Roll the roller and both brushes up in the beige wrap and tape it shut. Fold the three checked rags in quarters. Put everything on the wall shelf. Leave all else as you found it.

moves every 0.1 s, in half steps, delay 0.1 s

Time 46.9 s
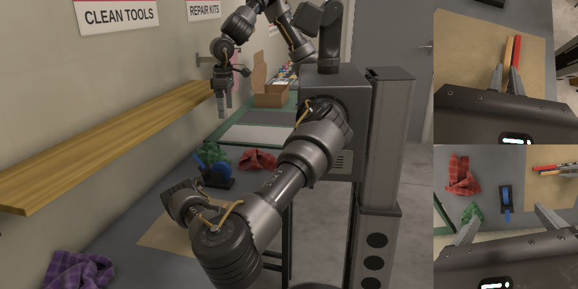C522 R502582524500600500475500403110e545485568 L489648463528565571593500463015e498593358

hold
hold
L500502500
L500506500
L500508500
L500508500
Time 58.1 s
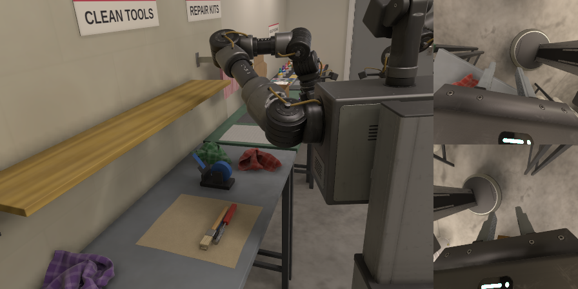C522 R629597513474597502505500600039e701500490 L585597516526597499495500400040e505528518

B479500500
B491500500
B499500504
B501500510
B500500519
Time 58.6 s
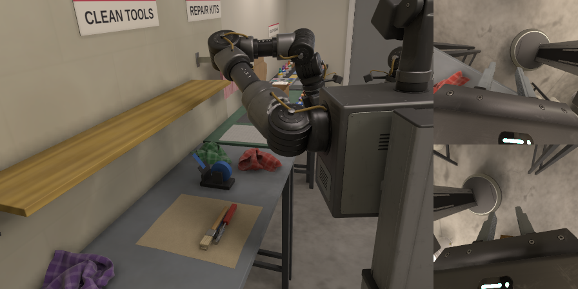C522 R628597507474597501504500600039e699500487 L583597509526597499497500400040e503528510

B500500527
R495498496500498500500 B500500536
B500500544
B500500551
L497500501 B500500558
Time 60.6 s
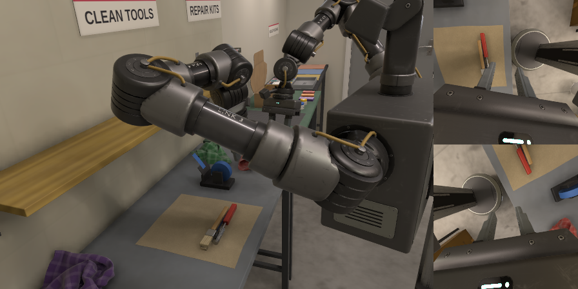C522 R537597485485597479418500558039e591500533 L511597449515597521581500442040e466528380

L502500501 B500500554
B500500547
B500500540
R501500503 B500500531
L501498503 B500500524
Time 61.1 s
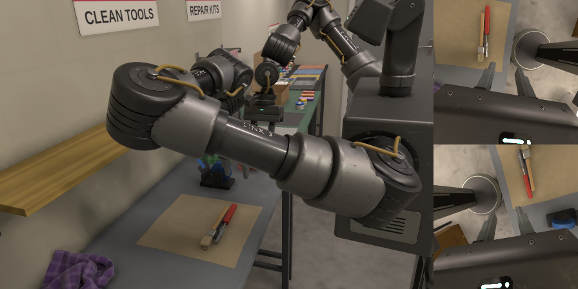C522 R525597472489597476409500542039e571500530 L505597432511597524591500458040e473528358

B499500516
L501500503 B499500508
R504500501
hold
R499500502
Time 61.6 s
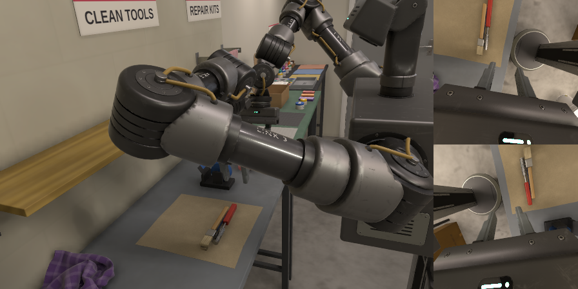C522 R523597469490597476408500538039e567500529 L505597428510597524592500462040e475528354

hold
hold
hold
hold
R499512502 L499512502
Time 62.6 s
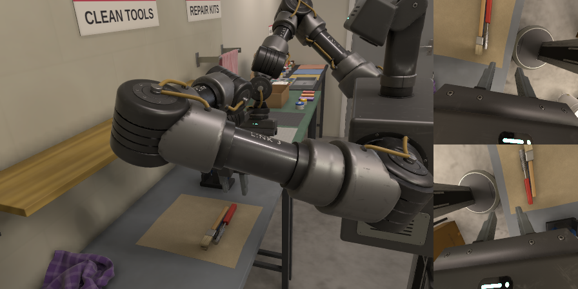C522 R521610471492598479408501538039e558507528 L503610429508598520592500462040e472536360

R492566510507500498500e451538490 L492566504495498503500e495524528
R493566508507498498500e450556505 L492566504495500503500
R491568508507500498500 L492568504495500503500
R491568510505500497500 L490568505493500502497
R491568510505500497500 L490566505493500502497
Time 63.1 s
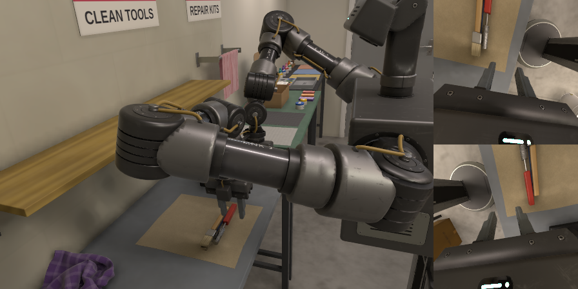C522 R519629473495599485407501538039e545520527 L501629430507599514593499462040e470546368

R492568510506500500500e461568504 L492566504494500504500
R493564508506500500500e465568505 L492566504496500505500
R494566506505500497500e467562498 L492568504495498503500
R494568504e472572503 L495568503
R497564503502500501500e480574510 L497564501
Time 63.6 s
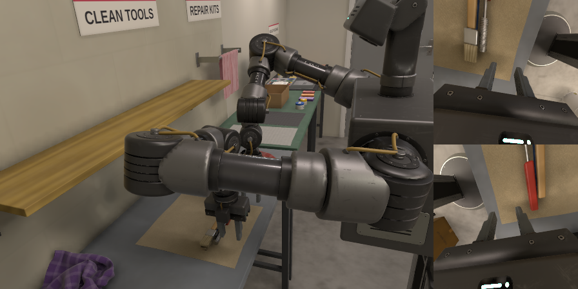C522 R517647475497599490407501538039e535538527 L499647431504599510593500463037e468559375

R499550502 L500550500
R502532501 L503532499
R503514499 L501514498499500502500
hold
R500500500
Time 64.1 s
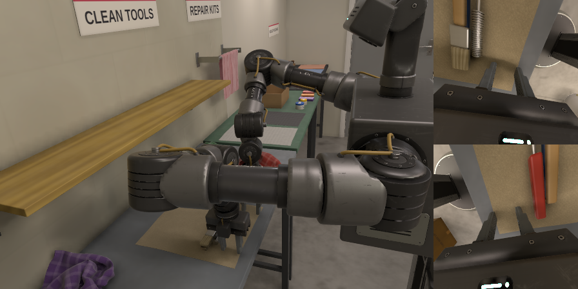C522 R517655476496599490407500538039e533547528 L499655431504599509593500463037e468565376

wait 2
R500502500 L502502501
L502504501
R500504500 L500504500
R501504498 L500504500
R501504498 L500506500
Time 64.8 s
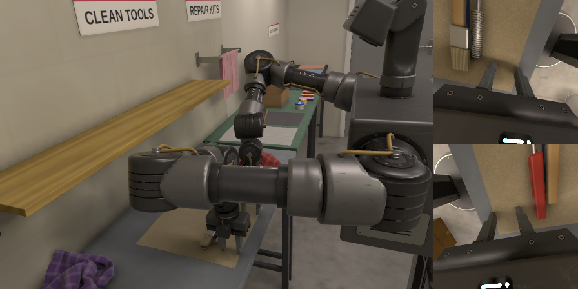C522 R517656475496599490407500538039e533547528 L499656431504599509593500463037e468566376

R500504500
R500506500 L502504501
L502504501
R500504500 L502506501
R500506500500500500493 L500506500500500500496
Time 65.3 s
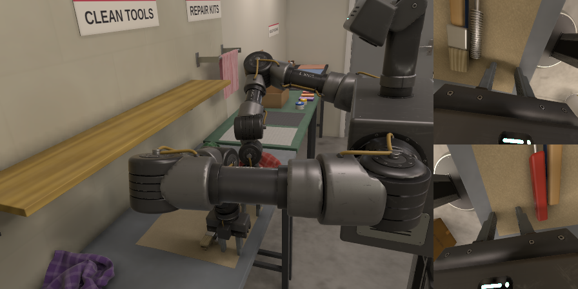C522 R517657475496599490407500538039e533548528 L499657432504599509593500463037e468567376

R498504499 L497504501
R496504501500500500490 L497504503501500498490
R493504502 L495506503
R493504502500500500494 L495504503500500500490
R493506502 L493504502
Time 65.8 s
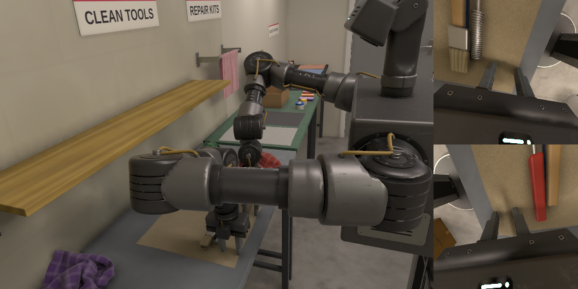C522 R516657475496599490407500537023e533548528 L498657432504599510593500463035e468567376

R494506504500500500495 L492504504500500500490
R494504504 L493506502500500500490
R494504504500500500495 L493506502500500500490
R492506504 L495504503
R492506504500500500496 L493504502500500500494
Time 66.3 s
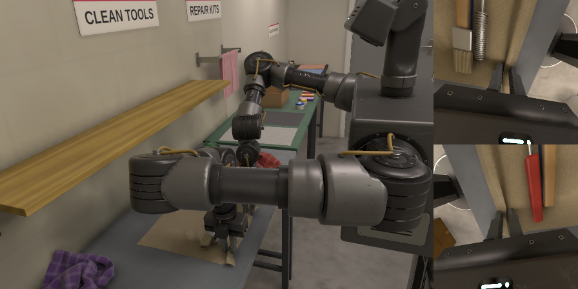C522 R515657476496599490407500537014e533548528 L497657432504599509593500463015e468567376

R492504504 L493506502
R493504502500500500497 L493506502500500500497
R493506502 L492506504
R495506503500500500495 L493504502
R494506504 L493504502
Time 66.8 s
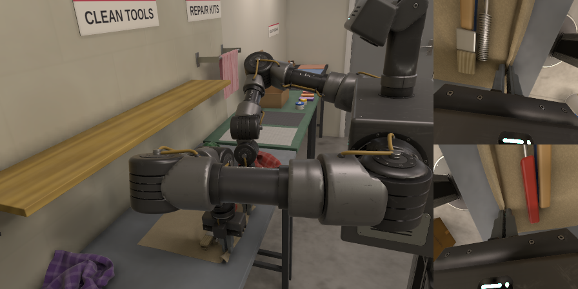C522 R513657476496599490407500537002e533549528 L496657433504599509593500462006e468567376

R494506504 L493506502
L495506503
hold
hold
R497504501 L497504501
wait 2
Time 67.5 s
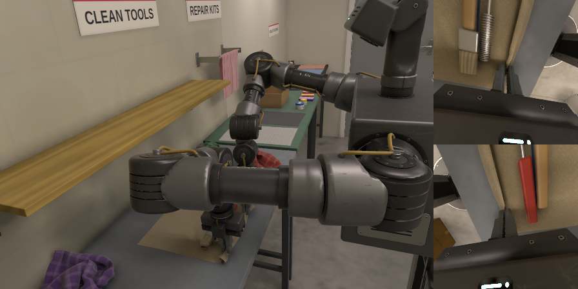C522 R513657477496599490407500537002e533549528 L495657433504599509593500462006e468567376

R499506502
hold
L497506501
hold
L498506499
R502504501 L501504498
R506502500 L505502497502498501500
R511500497 L512500495
R519498494 L520498492
R522498490 L522498490
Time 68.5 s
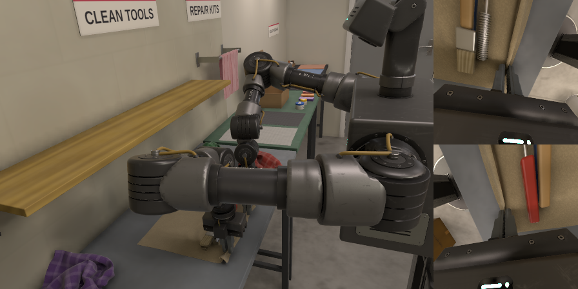C522 R515657476496599490407500537002e533548528 L497657432504599510593500463006e468567376

R522498490 L522498490
R521500492 L520498492
R520498492 L519498494
R513492494497502497500 L515492494500500494500
R507486498494502492500 L505486497497500489500
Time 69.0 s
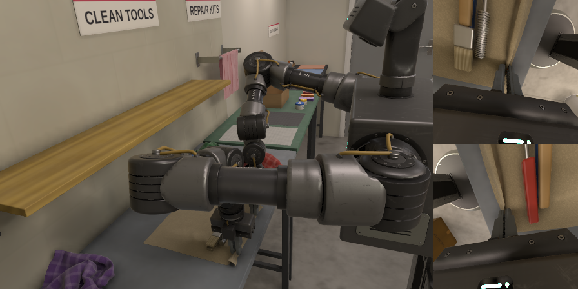C522 R520656474497599489407501538002e533548528 L503656430505599510593499463006e468567375

R499484502492500487500 L496484501496500486500
R493484502492500487500 L495484503497500484500
R491484503490500486500 L492484504497500482500
R491486503490500484500 L491486503497500482490
R492488504490500484500 L491488503497498482500
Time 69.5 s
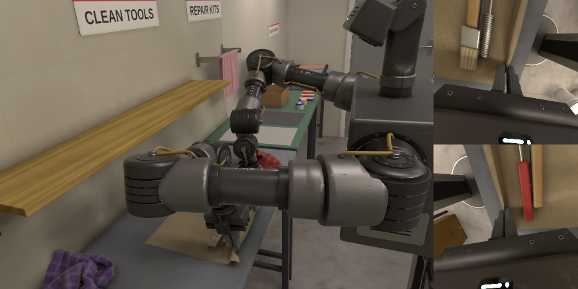C522 R518652474510598481409516537002e536547532 L501652431520598507592484463002e467565371

R492490504490500484500 L491490503497498482500
R490492505490502486500 L491492503497500482500
R488494505490502486500 L490492505495500482500
R490494505490502484500 L490494505495498482500
R490494505490502484500 L488496505497498484500
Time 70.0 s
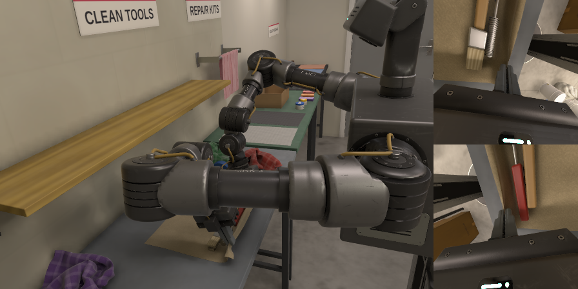C522 R516649476523593472412532536002e536548533 L498649432536593505588467465002e467566370

R488496505490500486500 L488496505497500484500
R488496505490500486500 L488496505497500482500
R487496506490502484500 L488496505497498482500
R487498506490502484500 L488498505495498482500
R488502505490502484500 L486500504495498484500
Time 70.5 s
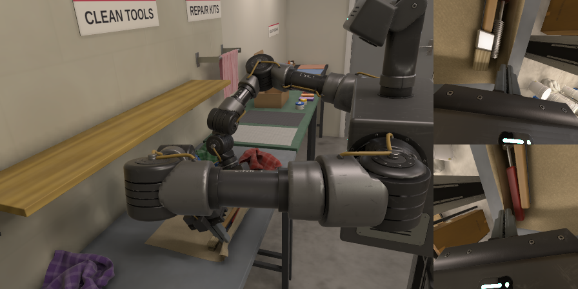C522 R512648477535586463419548533002e534552531 L495648433551586503582452467002e468567373

R488502505490502486500 L488502505495498484500
R487502506490502486500 L488504505497498482500e505500525
R487504506492502485500 L488504505497498482500e503494528
R488506505492502485500 L486504504495498484500e507500536
R490504505492502487500 L486504504495498484500e508504539
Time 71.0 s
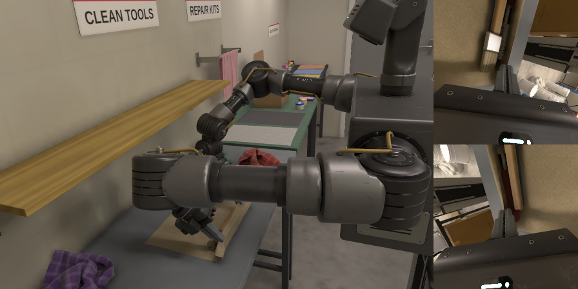C522 R509649478546577455427561530002e530557527 L491649435564576501573439471002e469568381

R490500505491502489500 L490502505498498487500e505500529
R494502504494502492500 L492500504498500493500
L498500499499500497500
R500500500 L501500498
hold
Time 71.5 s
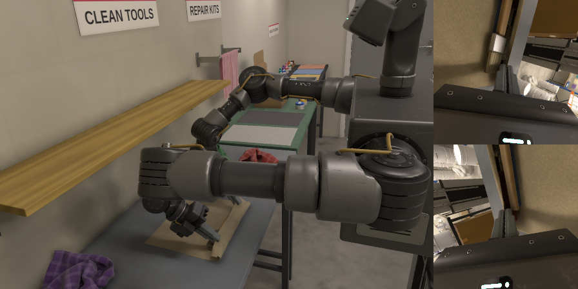C522 R507649479550572451431567528002e529559524 L490649435569572501569433472002e470568385

hold
hold
L500500500
R502498501500500500510
R503496499501498498507
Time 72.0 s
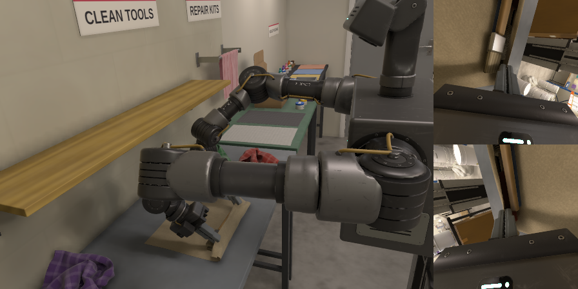C522 R507649479550572452431567528002e529559524 L490649435569572501569433472002e470568385

R504494499501498498521
R503488499
R501484498501500503500
R495484503503500505500
R488486505502500507500
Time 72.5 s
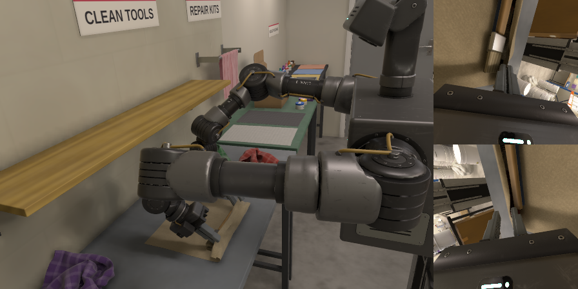C522 R507646479549573453430566529023e529556524 L489649435569572500569433472002e470568385

R483488507502500507500
R483488507504500508503
R484486505503500509500
R485486506503500509508
R488484505506500515500
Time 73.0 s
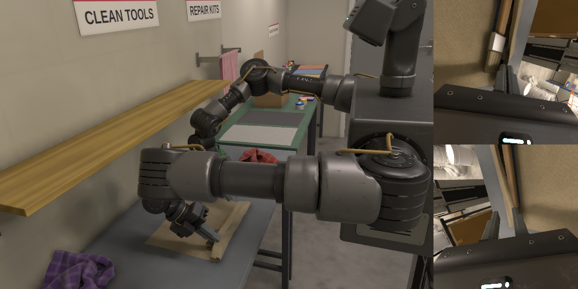C522 R503643481543578455425559530034e530552525 L489649435569572501569433472002e470568385

R492484499508500520508
R495486496508498520500
R497486497508500520507
R497486495508500520500
R497484497508500521508
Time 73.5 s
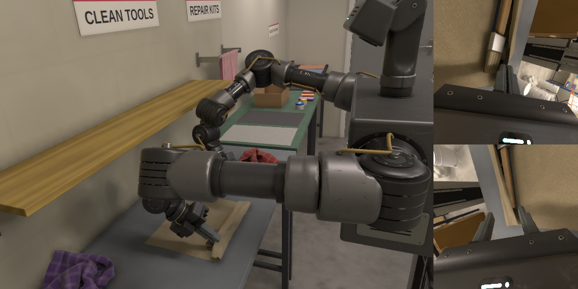C522 R501639480528588461416542534049e535546530 L489649435569572501569433472002e470568385

R497484497508500521500
R499486497508500520503
R499488497506500515500
R498492499503500509500
hold
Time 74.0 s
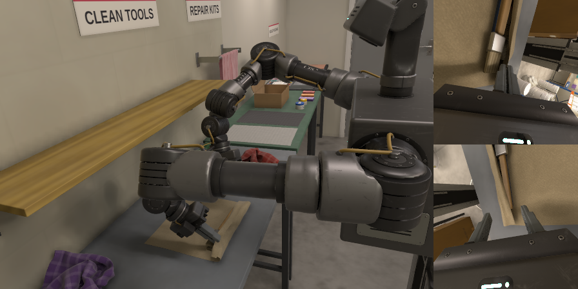C522 R501636480514593467410526536060e539541534 L490649435569572501569433472002e470568385

R500500500
hold
hold
L505494497500500500513
R498500499497502501497 L508488496500500500522
R491500503494502504500 L497482501501500503500
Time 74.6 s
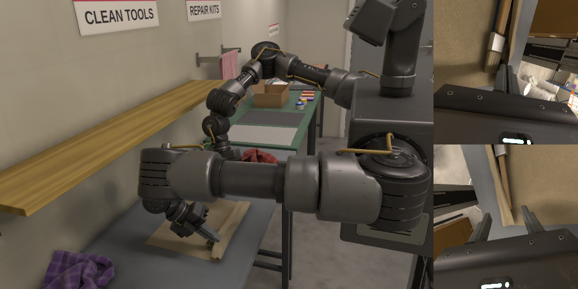C522 R501636480514593467410526536060e539541534 L490649435569572500569433472002e470567384

R485500506493502508500e509500511 L483478507506498508521
R480500508494502511500e509500511 L473474512509498511500
R479500508495502509495 L471478512509498511500
R477502505495502509500 L470486513512496514500
R477506507495502509500 L472492516514496515504
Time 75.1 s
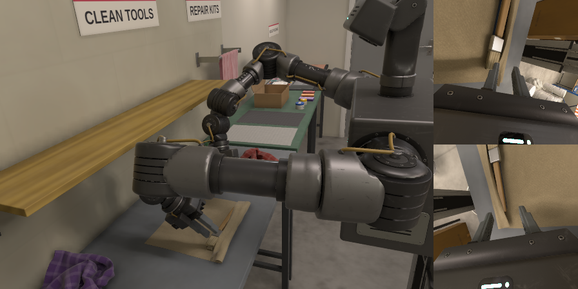C522 R496636481506592461409521536052e541543537 L485643437563577506575441469026e469562380

R477508507495502509500 L474496517516496516500
R477508507496502507495 L475498517516496516500
R477508507498500508500 L476498515514496515500
R477508507498500508497 L476498515515496518504
R479508508498502508500 L476498515515498518500
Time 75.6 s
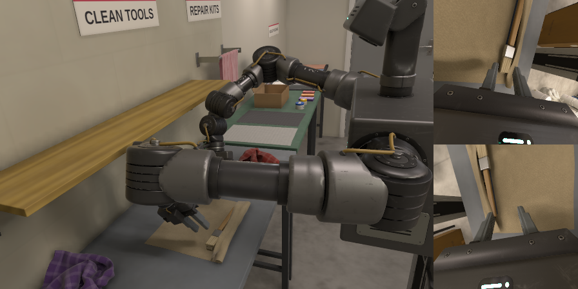C522 R489638483499591458408516536044e541546539 L477642442550584519584458465034e468562372

R479508508496502507500 L476498515516498516500
R477508507496500507500 L476498515516496516500
R477508507498500508494 L476498515514496515504
R477510507498502508500 L472498516513496517500
R474512508496502507500 L469502517515496518500
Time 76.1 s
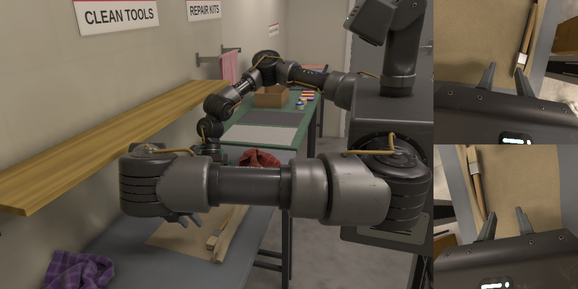C522 R483640485493589455408511537038e541550540 L471642446536587533590477463038e467562366

R471514512496500507500 L467506519513498513500
R469516511498500508500 L465512518510500509500
R469516511498500506500 L465516518508500507500
R469516511500500506500 L467518517506498506500
R472516510500502506500 L467516517506498506500
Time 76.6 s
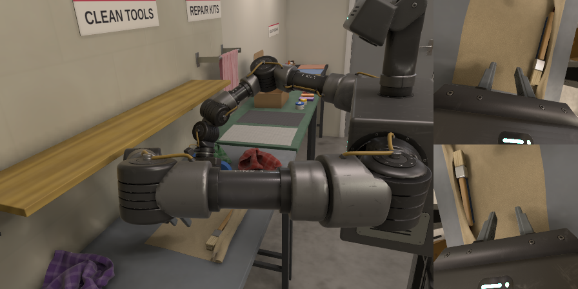C522 R475644488488587453407507537038e539555538 L461645451527587542592489463038e467565367

R472516510498502506500 L466516514506500506500
R472516510498500506500 L467516517507500504500
R471518512498500506500 L467516517507500504500
R471516512498500506500 L465516516506500506500
R472514510498500506500 L468516515504500506500
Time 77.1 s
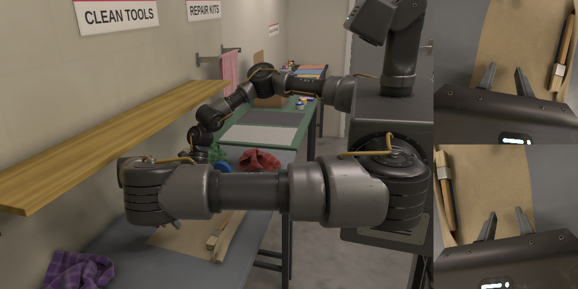C522 R467649491483586451407503537038e536561536 L452649455523585547593496462038e467569371

R479512508 L475512511503498503500
R485508506 L483508507503498503500
R493504502499500502500 L492504504
hold
hold
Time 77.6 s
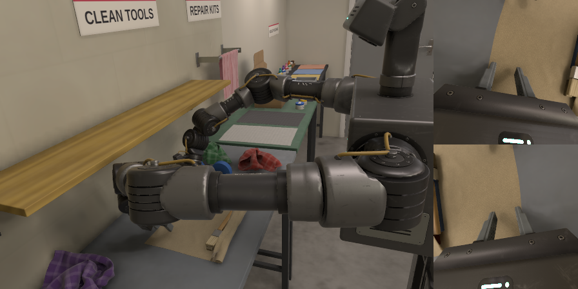C522 R462651492481585451407501537038e535563534 L447652457520585549593499463038e468571373

hold
L500498500
hold
L500498500
L500498500
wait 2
R500502500499500502500 L497502501503500499500
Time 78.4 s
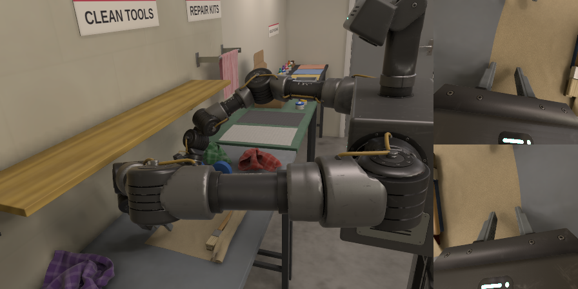C522 R463651492481585451407501537038e535563534 L447651457520585549593500463038e468571373

R496504501497500503500 L497504503504500499500
R492508499492502504500 L494508504507500498500
R490512499490502505500 L492512506509502497500
R492510499491500503500 L492512506509500497500
R494506500493500502500 L494506504507500498500
